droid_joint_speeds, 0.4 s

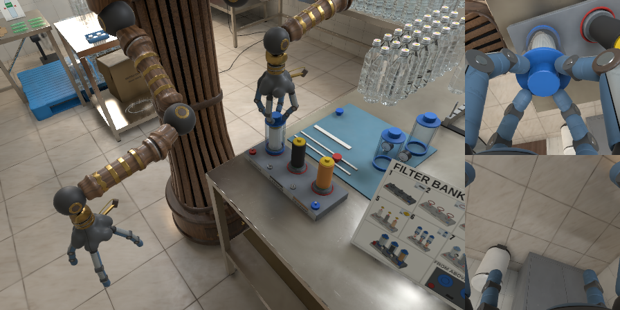R joints -16 58 89 88 -57 -90 -62, 625 -553 -7, 0 0 -100, 99 -17 0, 195, tips 0 -110 179, 109 0 179, 0 109 179, -109 0 179. L joints 51 97 -99 131 89 -79 -62, 514 171 219, 0 0 -100, 78 62 0, 50, tips 0 35 179, 35 0 178, 0 -35 178, -35 0 179. Torso joints 440. Base. Camera 1322 -325 924, -68 26 -69, 43 90 -8

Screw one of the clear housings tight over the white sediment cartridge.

[0.00, 0.00, 0.00, 0.00, 0.00, 0.01, 0.00, 0.00, 0.000, 0.000, 0.000, 0.000, 0.000, 0.000, 0.000, 0.000, 0.000, 0.000, 0.000, 0.000, 0.01, -0.02, 0.01, -0.01, 0.00, -0.02, 1.79, 0.74, 0.000, 0.000, 0.000, 0.000, 0.000, 0.000, 0.000, 0.000, 0.000, 0.000, 0.000, 0.000, 0.004, 0.000, 0.000, 0.000]
